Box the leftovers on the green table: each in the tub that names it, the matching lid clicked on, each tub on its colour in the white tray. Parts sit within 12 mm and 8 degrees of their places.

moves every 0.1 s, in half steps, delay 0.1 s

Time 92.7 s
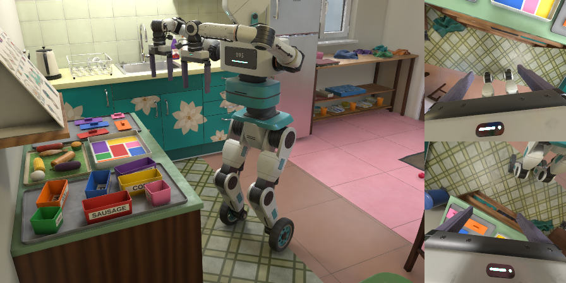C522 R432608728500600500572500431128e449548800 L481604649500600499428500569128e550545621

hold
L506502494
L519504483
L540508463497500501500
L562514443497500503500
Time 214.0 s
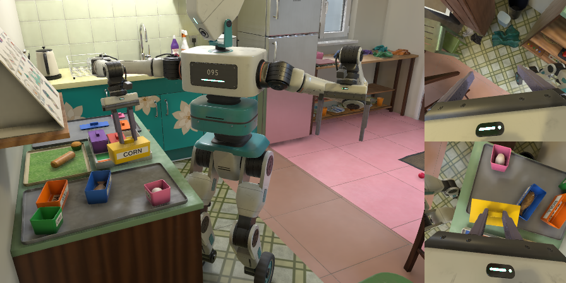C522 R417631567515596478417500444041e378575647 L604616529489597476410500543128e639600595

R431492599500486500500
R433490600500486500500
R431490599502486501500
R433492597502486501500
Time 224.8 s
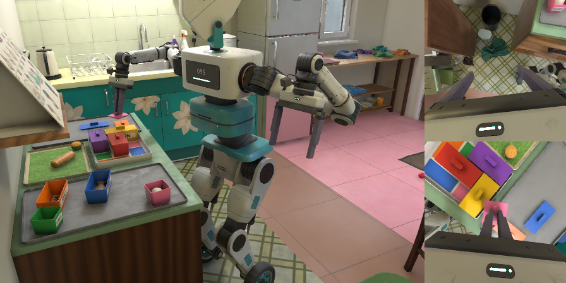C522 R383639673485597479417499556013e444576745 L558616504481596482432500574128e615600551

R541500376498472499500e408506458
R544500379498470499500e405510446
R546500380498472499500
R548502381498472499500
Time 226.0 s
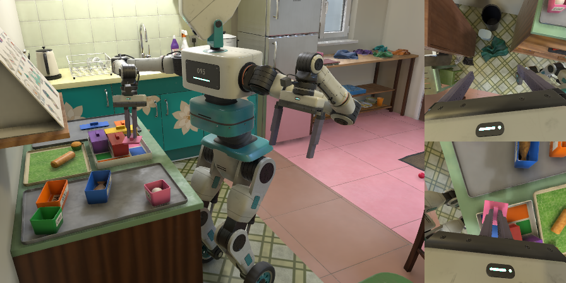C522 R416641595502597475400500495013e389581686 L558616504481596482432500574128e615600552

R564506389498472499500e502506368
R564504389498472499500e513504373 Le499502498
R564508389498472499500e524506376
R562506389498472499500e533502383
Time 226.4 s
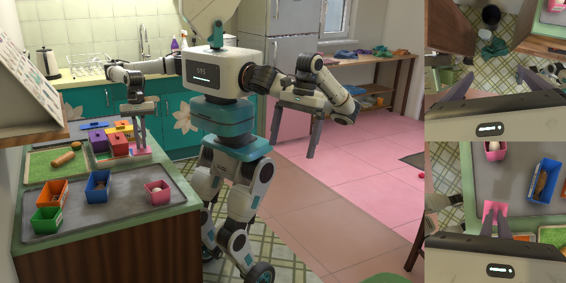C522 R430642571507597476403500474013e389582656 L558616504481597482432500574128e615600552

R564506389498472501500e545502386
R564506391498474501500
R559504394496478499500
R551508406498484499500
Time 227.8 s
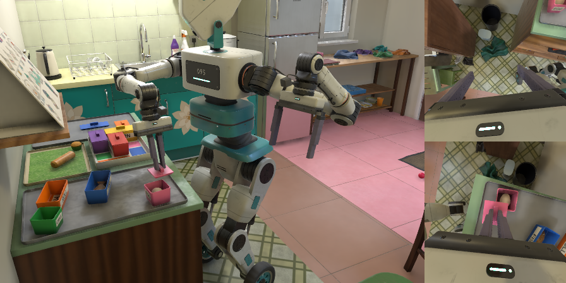C522 R452645534513597478414500450013e410584616 L558616504481597482432500574128e615600551

R497504468
R496508449
R494510438
R496510449
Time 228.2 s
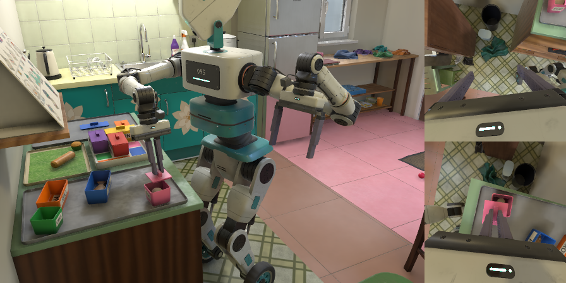C522 R451646526513597478414500449013e414584612 L558616504481597482432500574128e615600551

R497512466
R499514483
R500518494
R501522498
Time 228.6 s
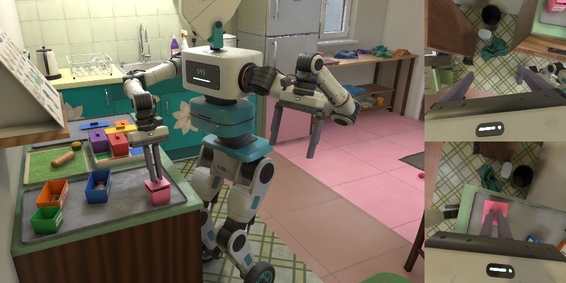C522 R450649520513597478414500450013e421585607 L558616504481597482432500574128e615600551

R500526500
R500528500
R499538502
R500538500
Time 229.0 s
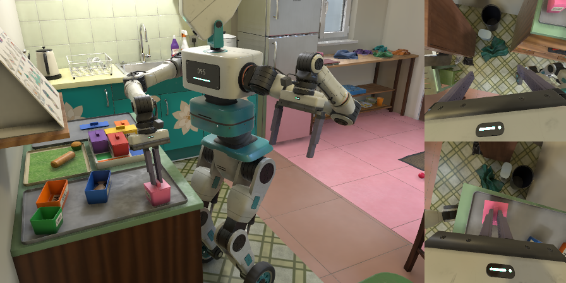C522 R450651520513596477414499450013e421586607 L558616504481596482432500574128e615600551

R500538500
hold
hold
hold
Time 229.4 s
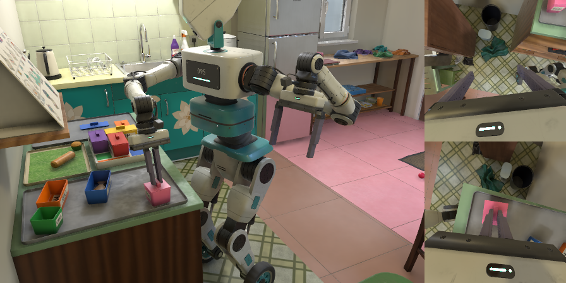C522 R450651519513596477414499450013e421587607 L558616505481596482432500574128e615600552

R499522502
R499502504
R494466513
R488430528
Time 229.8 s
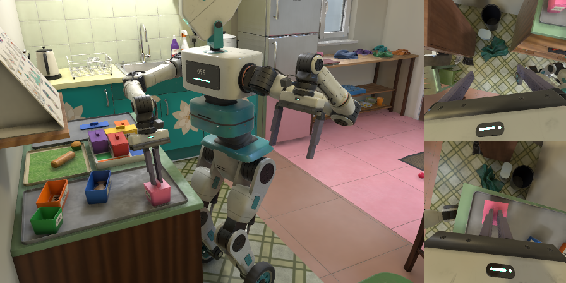C522 R450651520513597478414500450013e421586607 L558616504481597482432500574128e615601551

R480416557
R470428583500502500500
R462444597501504498500
R460458605502504499500
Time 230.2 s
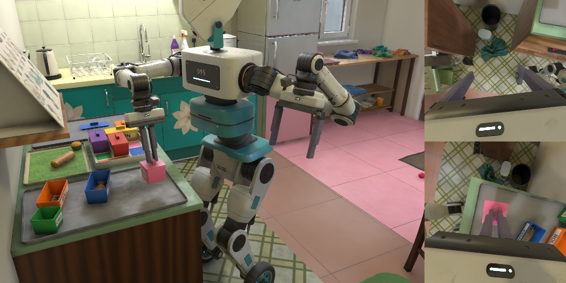C522 R445634534512596476413499451013e410579616 L558616504481597482432500574128e615601551

R460472611
R460482613502502499500
R457490615502504499500
R457498615
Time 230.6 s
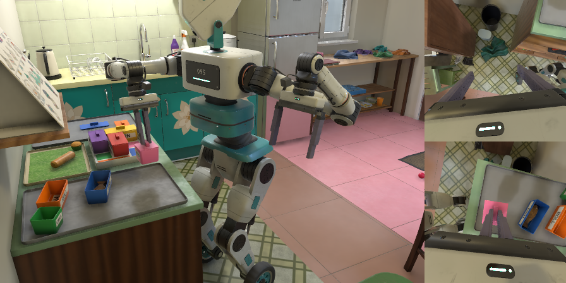C522 R436629557512596476412499453013e396577636 L558616504481596482432500574128e615600551

R457502615502502501500
R457504615502502501500
R457502615502504499500
R459500615
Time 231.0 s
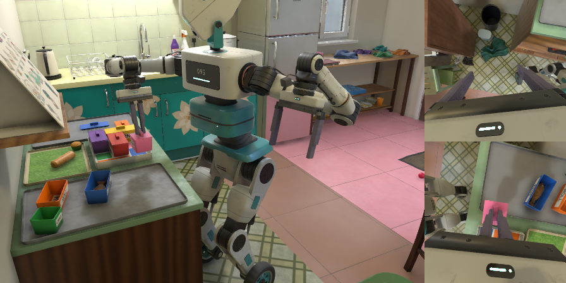C522 R427629582511596476411499455013e388579662 L558616504481596482432500574128e615600551

R458500613502502499500
R458500613502504501500
R457498615
R457498615502502499500
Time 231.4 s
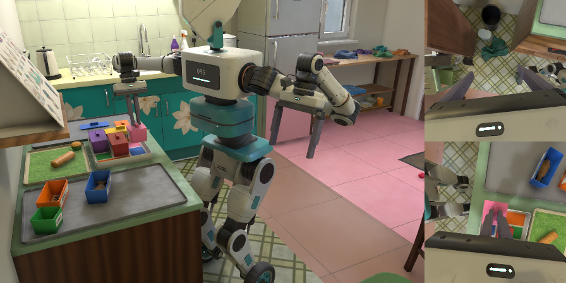C522 R418628607510596476410499457013e390580690 L558616504481596482432500574128e615601551

R457500615502502499500
R458500613502504501500
R462500606
R466500592502502501500
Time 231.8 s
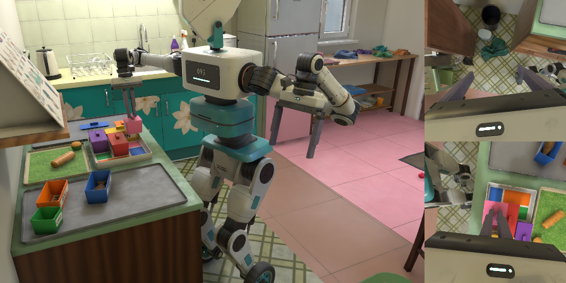C522 R409628631510596476409499459013e404579718 L558616504481596482432500574128e615601551

R475500566
R485500539
R493500519
hold
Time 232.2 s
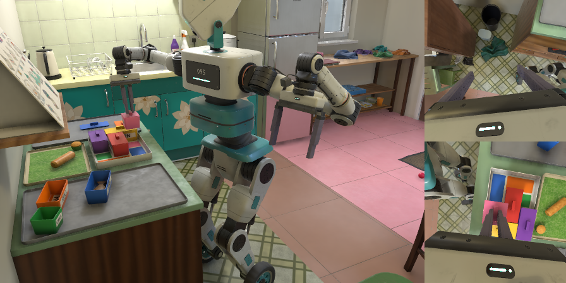C522 R404628644510597476409500460013e417576731 L558616504481596482432500574128e615600551

hold
hold
hold
hold
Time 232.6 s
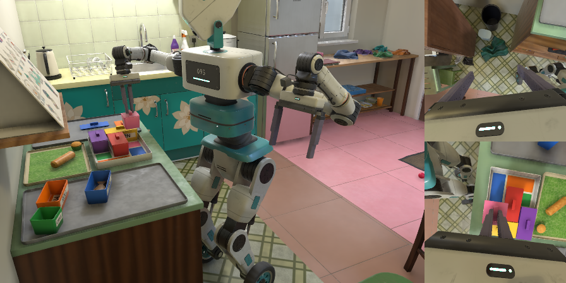C522 R404628644510597477408500460013e417576731 L558616504481597482432500574128e615600551

hold
hold
hold
hold
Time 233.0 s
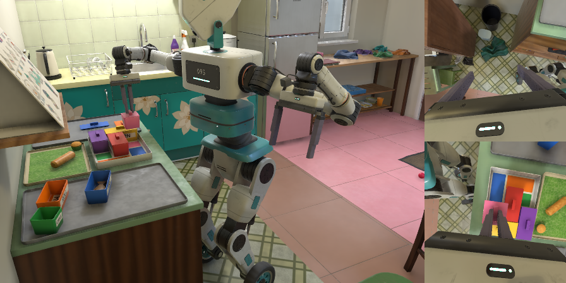C522 R404628644510597476408500460013e417576731 L558616504481597482432500574128e615600551

hold
hold
hold
R500514500
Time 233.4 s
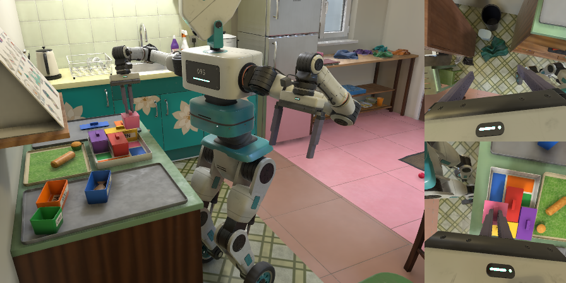C522 R404628644510597476408500460013e417576731 L558616504481597482432500574128e615600551

R500530500
R500544500e503506505
R500552500
R500554500
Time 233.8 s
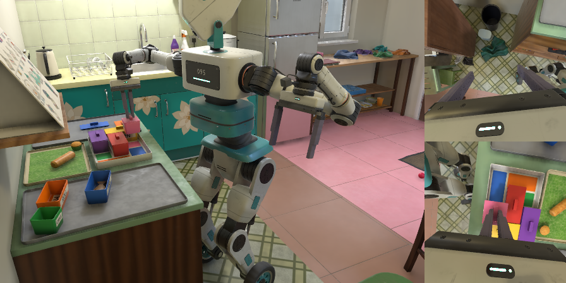C522 R404636644510597476408500460013e418577732 L558616504481597482432500574128e615601551

R500554500
R500552500
R500546500
R500534500
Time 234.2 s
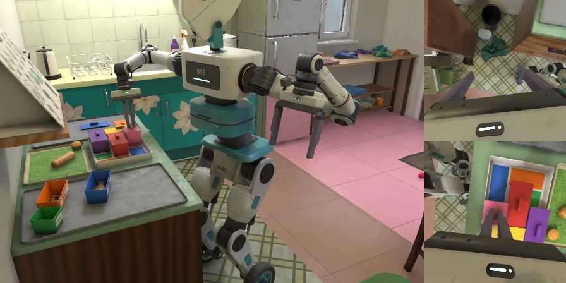C522 R404648644510597477408500460013e418577732 L558616504481597482432500574128e615601551

R500522500
hold
R499506502
hold
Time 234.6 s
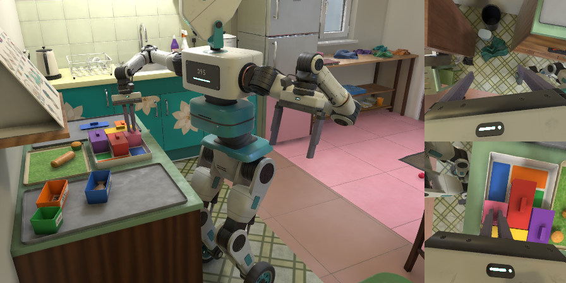C522 R404651644510597476409500460013e418577732 L558616504481596482432500574128e615601551

L500500500
R500506500502502501512
hold
hold
hold
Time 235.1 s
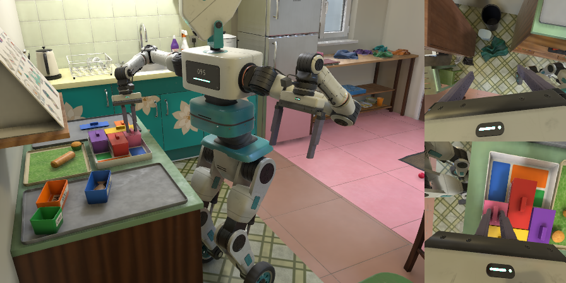C522 R404652644510597476408500460025e418577732 L558616504481597482432500574128e615601551

R500498500
R500484500
R497468503500502500500
R479462523504518499500
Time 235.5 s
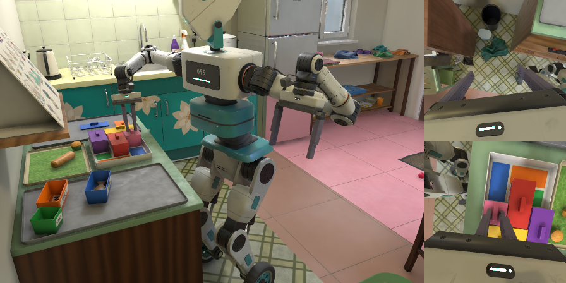C522 R404649644510597476408500461025e418577732 L558616504481597482432500574128e615601551

R455464548506536500500
R435476569506550500500e542496528
R420488584506558500503
R415498588506562500500
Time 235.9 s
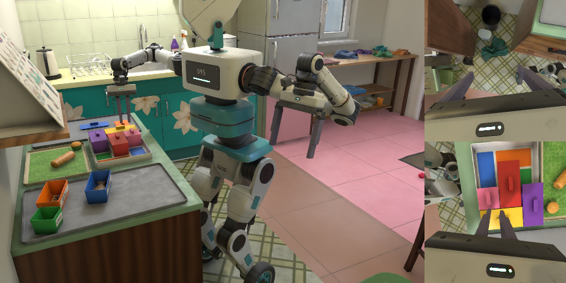C522 R393643656504598478401501489025e424576736 L558616504481596482432500574128e615601551

R415504588506562502500
R416508586505564504500
R416510586503564503500e516502509
R415510588501564504500
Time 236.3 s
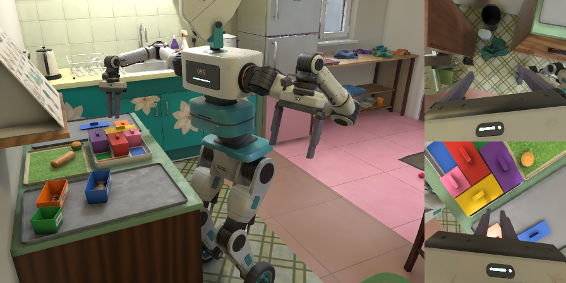C522 R374644675494598483407500536028e431573740 L558616504481596482432500574128e615601551

R414508590498564506500
R414508590498564506500
R416508586496562505500
R419508581496556505500e487506494
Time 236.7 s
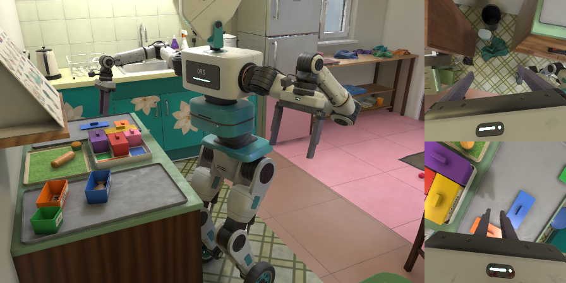C522 R356646695483598487435499576028e433573741 L558616504481596482432500574128e615601551

R428508571496550507500e487510494
R449506550498532506500
R469502529499514504500
R486500513
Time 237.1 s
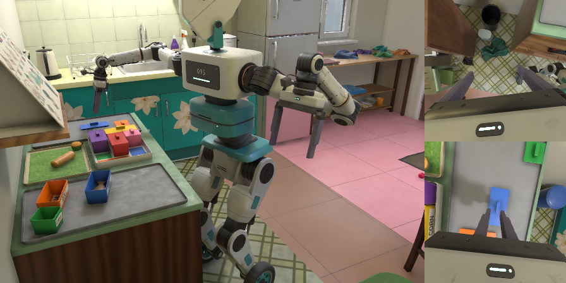C522 R342647708477597490461500592028e429575739 L558616504481596482432500574128e615601551

hold
hold
hold
hold
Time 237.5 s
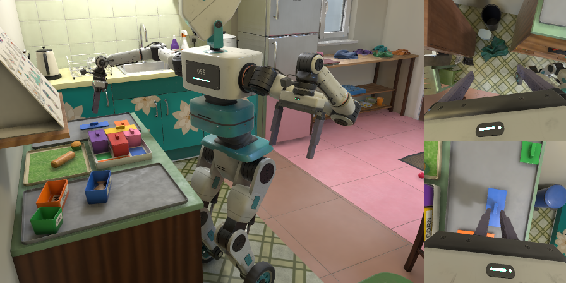C522 R341647709476597490462500592028e429575739 L558616504481597482432500574128e615601551

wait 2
R496514499
R492528498
R489536495
R487540494
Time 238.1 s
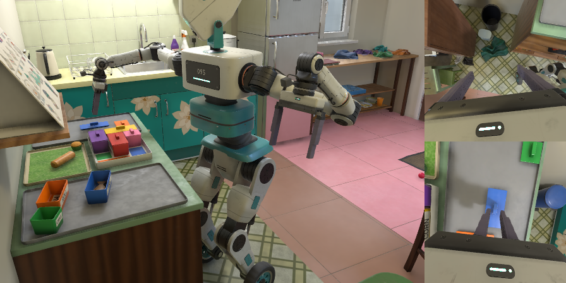C522 R341650709476597490462500592028e428575738 L558616504481596482432500574128e615601551

R490544497
R494548498
R496540499
R498528499
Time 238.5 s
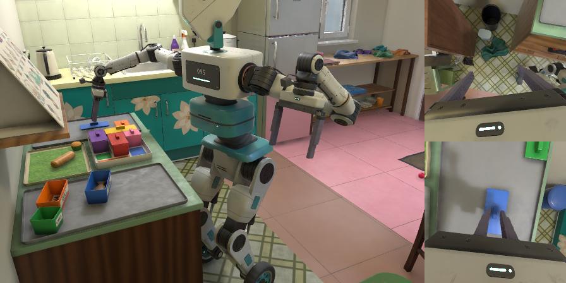C522 R339660708476597490461500592028e424576736 L558616504481596482432500574128e615601551

R500514500
R500504500
hold
R500500500500500500472
hold
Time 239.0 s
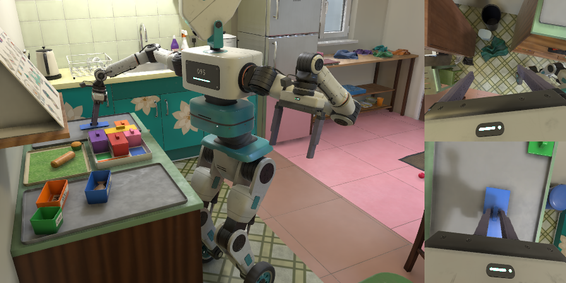C522 R338664708476597490461500592028e423576736 L558616504481597482432500574128e615601551

hold
hold
hold
hold
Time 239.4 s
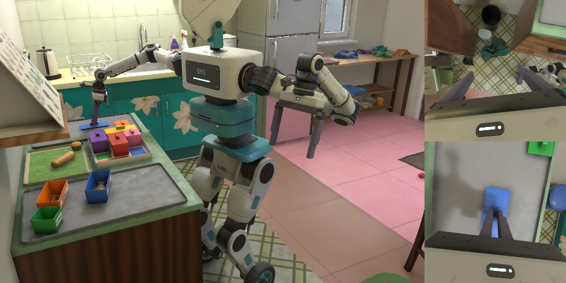C522 R338664708476597490461500592013e423576736 L558616504481597482432500574128e615601551

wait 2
R500482500
R501460496
R507432483500496500500
R514414464500490500500e510500507
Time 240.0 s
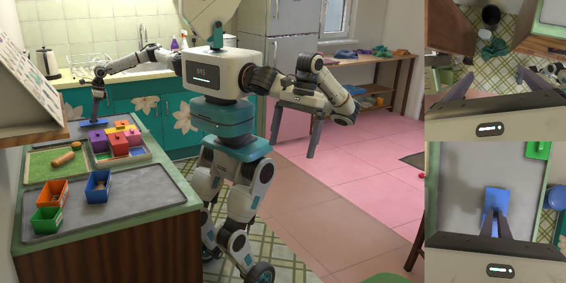C522 R339658708476597490461500592013e424575736 L558616504481597482432500574128e615601551

R528422431501480498500e505504504
R538444401501472498500e497504497
R543466385500470500500e488500492
R546478382500472500500e480504488
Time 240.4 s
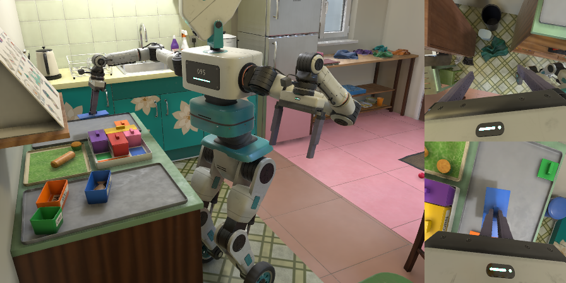C522 R345643691478597487447499585013e426575737 L558616504481597482432500574128e615600551

R548486381499472498500
R546490380499472498500
R546496380498472499500
R547498378498472499500
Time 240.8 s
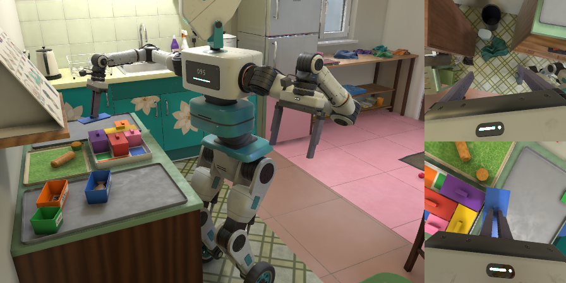C522 R355640665481597483430499572013e420576733 L558616504481597482432500574128e615601551

R547498378498470499500
R548498381500470500500
R548498381500472500500
R548502381500472500500
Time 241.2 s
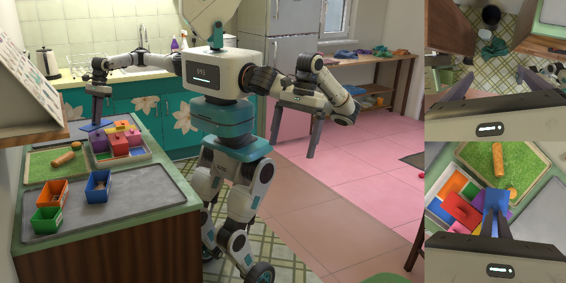C522 R366639638486597479416499554013e408579723 L558616504481597482432500574128e615601551

R546502380498470499500e444510418
R548502381498472499500e450506411
R546502380498472499500e455510402
R548506381498472499500e462510400
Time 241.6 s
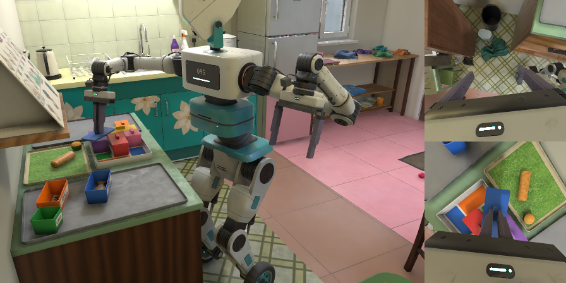C522 R376640612491597476406500535013e396582704 L558616504481596482432500574128e615600551

R548506381498472499500
R548504381500472500500
R548506381500472500500
R548508382498472501500
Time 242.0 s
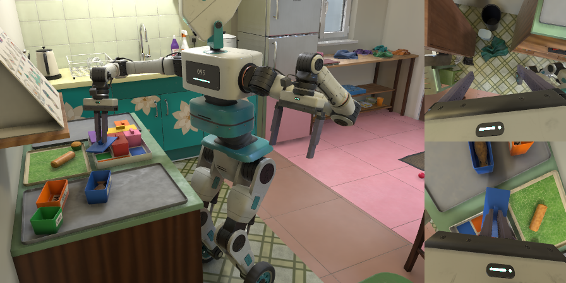C522 R387641586497597476401500514013e389584680 L558616504481597482432500574128e615601551

R548510382498472501500
R546510382498472501500
R544510388498476499500
R538508401498482499500
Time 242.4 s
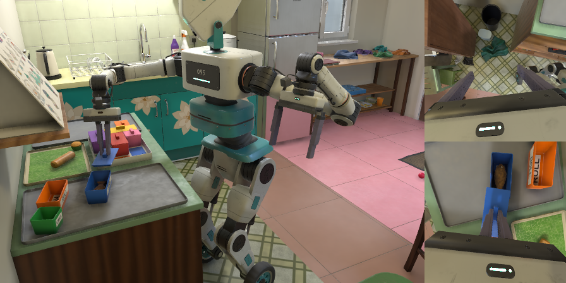C522 R397643560502597475400500493013e390586654 L558616504481597482432500574128e615601551

R527506427498488501500
R517502455
R505500481
hold
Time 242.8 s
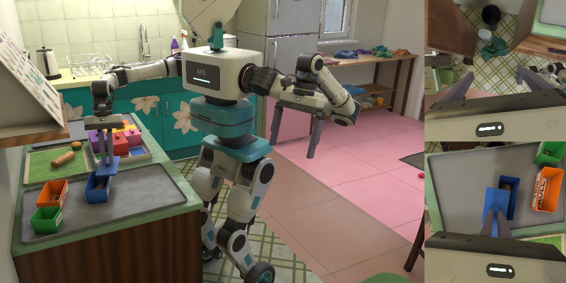C522 R403645546504597475401500486013e395586638 L558616504481597482432500574128e615601551

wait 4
R500500500
hold
hold
R494502486
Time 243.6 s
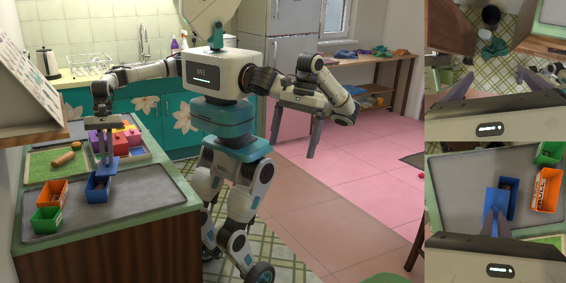C522 R402645546504597474401500486013e395586638 L558616504481597482432500574128e615601551

R487504471
R479508455
R474510443
R476512452
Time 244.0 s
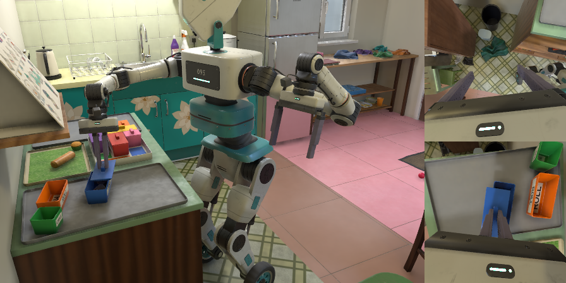C522 R399646539504597475401501486013e398586632 L558616504481596482432500574128e615601551

R484512468
R492514485
R498518493
R499522498
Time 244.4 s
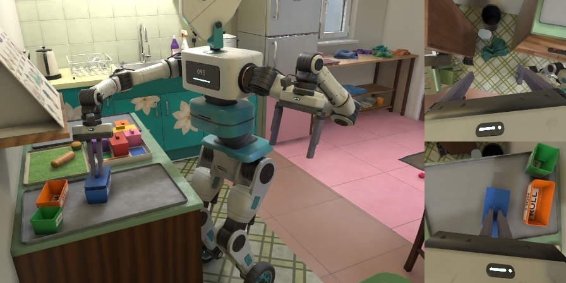C522 R396649533504597474401500486013e403587624 L558616504481597482432500574128e615601551

R500526500
R500528500
R499538502
R499540502
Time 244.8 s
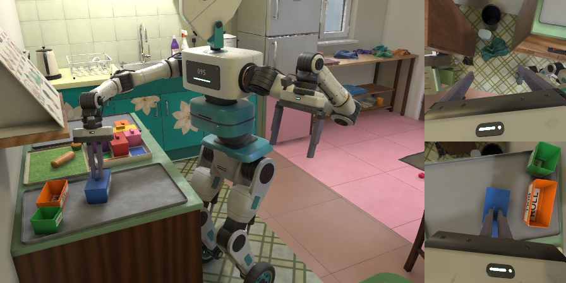C522 R396651532503596474401500486013e404588624 L558616504481596482432500574128e615601551

hold
hold
R499520502
R501500504
R509466521500498500500
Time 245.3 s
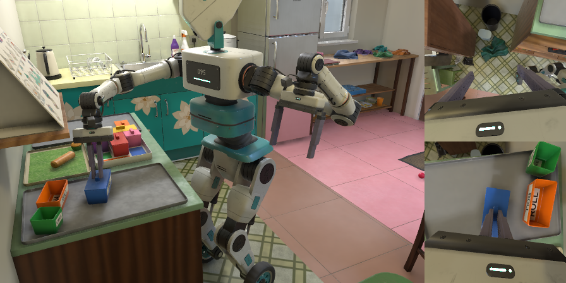C522 R396651532503596474401500486013e404588624 L558616504481596482432500574128e615601551

R516430546500496500500
R525416574500494500500
R531430596502492499500
R531448611502490499500
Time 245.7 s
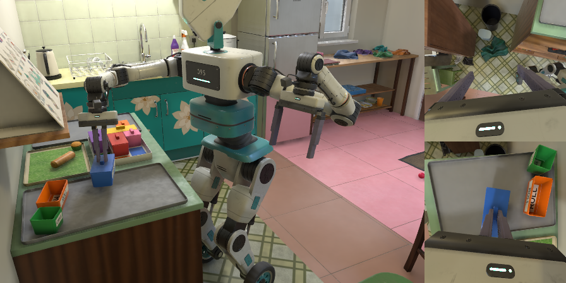C522 R400638544503596474402499483013e397584634 L558616504481597482432500574128e615601551

R529460618501488498500
R526476624501488498500
R523488627503488497500
R523492627503488497500e490494609
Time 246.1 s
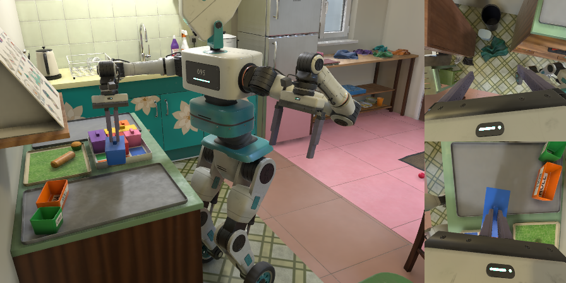C522 R406631570506596474403499475013e389582657 L558616504481597482432500574128e615601551

R525492625502488499500
R525492625502488499500
R525492625502488499500
R522494621502488499500
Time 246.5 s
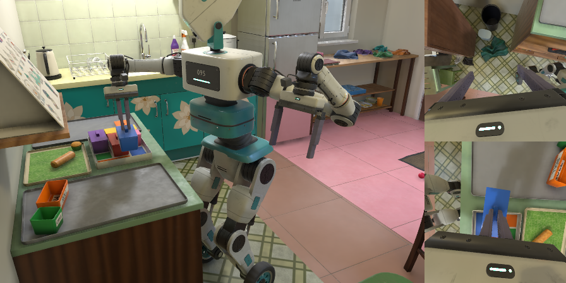C522 R411629597508596475406499466013e389581682 L558616504481596482432500574128e615601551

R520496607502490501500
R515496579502492501500
R509496548
R504498522
